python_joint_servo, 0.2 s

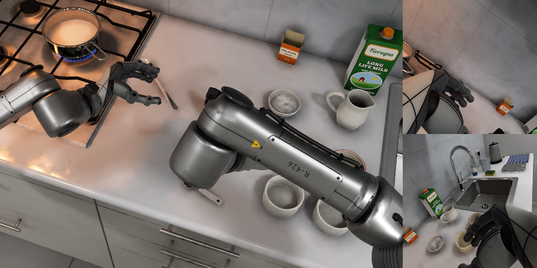R joints 83 52 -54 116 -130 116 -19, 632 -147 1158, 68 26 -69, 21 -97 -16, 37, tips 14 24 134, 25 76 135, 7 77 135, -10 44 70. L joints 44 46 -31 98 -144 40 -75, 752 97 1055, 42 -84 -35, -89 -45 2, 64, tips 12 -11 134, 25 -91 136, 6 -91 135, -11 -91 131. Torso joints 724. Camera 120 -170 1867, 55 13 -82, 31 -95 6
right.servo_j([1.453, 0.902, -0.945, 2.017, -2.275, 2.020, -0.329])
right.gripper.move(0.037)
right.move_thumb(0.014, 0.024, 0.134)
right.move_index(0.025, 0.076, 0.135)
right.move_middle(0.007, 0.077, 0.135)
right.move_ring(-0.010, 0.044, 0.070)
left.servo_j([0.766, 0.798, -0.538, 1.712, -2.512, 0.699, -1.314])
left.gripper.move(0.064)
left.move_thumb(0.012, -0.011, 0.134)
left.move_index(0.025, -0.091, 0.136)
left.move_middle(0.006, -0.091, 0.135)
left.move_ring(-0.011, -0.091, 0.131)
torso.move(0.724)

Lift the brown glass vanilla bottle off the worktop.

right.servo_j([1.574, 0.819, -1.080, 1.855, -2.152, 2.018, -0.190])
right.gripper.move(0.042)
right.move_thumb(0.014, 0.022, 0.134)
right.move_index(0.025, 0.080, 0.136)
right.move_middle(0.007, 0.080, 0.135)
right.move_ring(-0.010, 0.044, 0.071)
left.servo_j([0.806, 0.737, -0.611, 1.559, -2.463, 0.542, -1.384])
left.move_thumb(0.012, -0.010, 0.134)
torso.move(0.722)
